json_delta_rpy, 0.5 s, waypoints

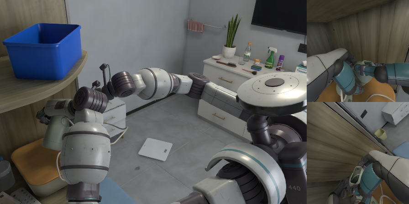R 733 454 242, 6 98 -21, 82 -17 -54, 67, tips 25 14 153, 30 102 155, 6 102 155. L 712 490 215, 47 -17 -86, -66 -72 -22, 70, tips 16 -14 153, 30 -104 155, 5 -106 155. Camera -127 819 781, 62 -61 -49, -69 -72 3

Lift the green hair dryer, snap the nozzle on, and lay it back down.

{"right": {"position": {"x": -11.2, "y": 16.2, "z": -18.9}, "rotation": {"roll": -0.3, "pitch": 0.3, "yaw": 0.5}, "grip": 0.44, "thumb": {"thumb_x": 1.9, "thumb_y": 56.2, "thumb_z": -17.1}, "index": {"index_x": -1.4, "index_y": -38.1, "index_z": -8.9}, "middle": {"middle_x": 1.2, "middle_y": -20.4, "middle_z": -5.0}}, "left": {"position": {"x": -0.5, "y": -5.1, "z": 6.0}, "rotation": {"roll": 0.5, "pitch": -0.3, "yaw": -0.8}, "grip": 0.47, "thumb": {"thumb_x": 10.8, "thumb_y": -60.3, "thumb_z": -19.7}, "index": {"index_x": -0.1, "index_y": 42.0, "index_z": -9.9}, "middle": {"middle_x": 0.8, "middle_y": 25.6, "middle_z": -5.6}}}
